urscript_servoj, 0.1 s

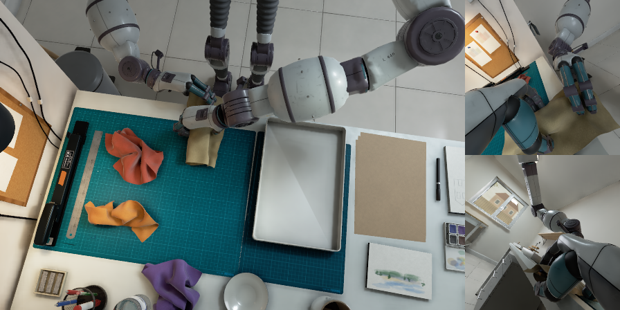R joints 10 42 -34 99 141 -42 -116, 437 -67 0, 23 75 -62, 19 59 78, 32, tips 22 33 153, 29 84 155, 6 86 154. L joints 80 33 -100 100 77 -35 -21, 549 -65 25, 1 -2 -100, -7 100 -2, 68, tips 21 -14 153, 30 -102 154, 6 -103 154. Torso joints 528. Base. Camera 924 78 1038, -29 -3 -96, -14 99 1
servoj([0.1808, 0.7266, -0.5907, 1.7298, 2.4601, -0.7406, -2.0325]) # right
rq_move(187) # right
set_thumb([0.022, 0.033, 0.153]) # right
set_index([0.029, 0.084, 0.155]) # right
set_middle([0.006, 0.086, 0.154]) # right
servoj([1.3920, 0.5756, -1.7428, 1.7446, 1.3359, -0.6077, -0.3751]) # left
rq_move(109) # left
set_thumb([0.021, -0.014, 0.153]) # left
set_index([0.030, -0.102, 0.154]) # left
set_middle([0.006, -0.103, 0.154]) # left
set_torso([0.528])
set_base([0.000, 0.000, 0.0000])

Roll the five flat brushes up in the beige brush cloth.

servoj([0.1956, 0.7477, -0.6104, 1.7530, 2.4361, -0.7122, -2.0003]) # right
rq_move(194) # right
set_thumb([0.022, 0.034, 0.152]) # right
set_index([0.029, 0.082, 0.154]) # right
set_middle([0.006, 0.084, 0.154]) # right
rq_move(108) # left
set_middle([0.006, -0.102, 0.154]) # left
set_base([0.000, 0.000, -0.0001])
